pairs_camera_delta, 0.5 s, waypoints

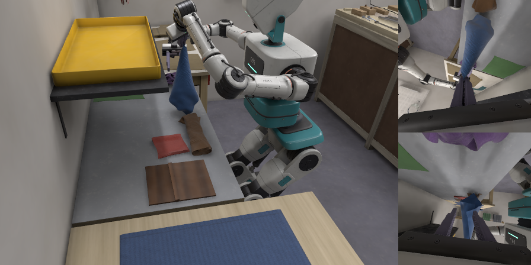R -122 -321 1561, 6 81 -58, 100 -2 6, 49. L -73 -377 1314, -10 14 98, -83 54 -16, 2. Base. Camera 756, 1 -83 -56

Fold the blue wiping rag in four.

R: position x=+2 y=+17 z=-47 rotation rx=+0.1 ry=-10.4 rz=-7.1 | L: position x=-1 y=+0 z=+0 rotation rx=-0.1 ry=-0.5 rz=-0.2 grip=-2 | base forward=+0 left=+0 turn_left=+0.0
